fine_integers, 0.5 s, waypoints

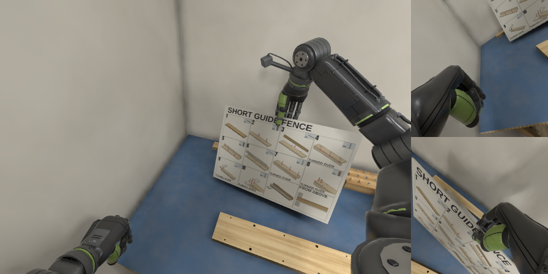R 455 -494 1090, -24 31 -92, 67 -64 -39, 0, tips 17 42 123, 21 54 125, 4 51 124, -11 47 121, -27 48 108. L 380 36 938, 21 -16 -97, -79 55 -26, 0, tips 21 -44 80, 17 -48 124, 6 -44 75, -10 -40 67, -22 -38 60. Base. Camera 99 -42 1449, 69 -35 -63, -45 -89 0
45451,-49433,109022,-25360,-10665,1506,0,1723,4218,12313,2113,5435,12517,379,5054,12439,-1150,4684,12062,-2677,4826,10849,38022,3562,93828,-13913,26697,-3621,0,2121,-4366,8038,1730,-4761,12448,632,-4389,7453,-972,-4001,6658,-2191,-3827,6003,0,0,0

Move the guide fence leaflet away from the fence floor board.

50351,-39127,109070,-21886,-17134,2964,0,2223,9115,8514,1814,2241,10521,483,3548,11508,-1072,4173,11774,-2668,4812,10843,38032,3587,93823,-13904,26683,-3633,0,2118,-4374,8034,1721,-4836,12470,660,-4356,7512,-962,-3972,6675,-2243,-3806,6029,-19,2,0
